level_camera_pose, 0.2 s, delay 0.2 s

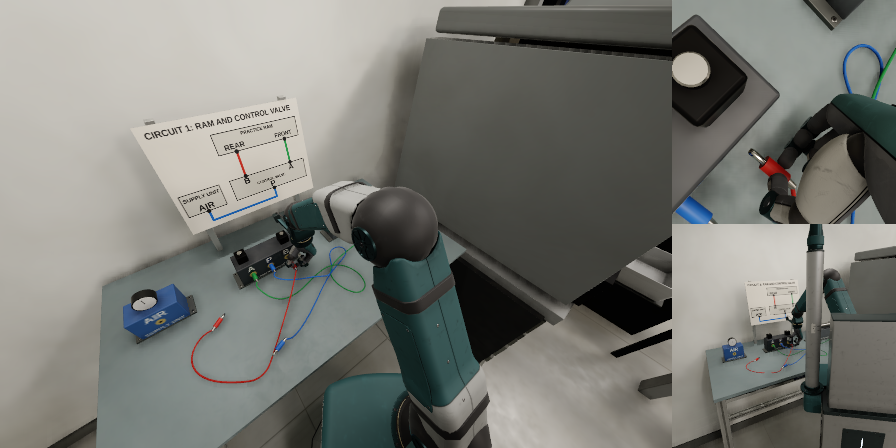R -138 621 437, -50 80 -33, 63 60 50, 2, tips 18 33 107, 19 56 108, 7 45 63. Base. Camera 658, 0 69 72, 100 0 0
R465655359450580467563560550002t500500500i500500500m500500500 B500500500

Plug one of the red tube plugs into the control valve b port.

R464655362453580462565560546000t502518488i503484489
